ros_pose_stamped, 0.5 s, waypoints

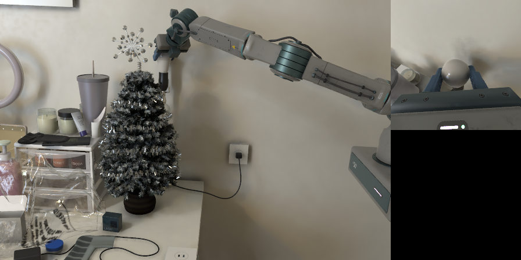R 813 -292 494, 39 -73 -57, -88 -48 0, 53. Camera 623 1153 668, 4 -96 -29, -100 -6 4
pose: {position: {x: 0.8135, y: -0.2923, z: 0.4938}, orientation: {x: 0.760, y: -0.453, z: 0.400, w: 0.239}}
gripper: {position: 0.0531}

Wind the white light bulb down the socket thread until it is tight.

pose: {position: {x: 0.8133, y: -0.2927, z: 0.5038}, orientation: {x: 0.762, y: -0.455, z: 0.396, w: 0.235}}
gripper: {position: 0.0476}
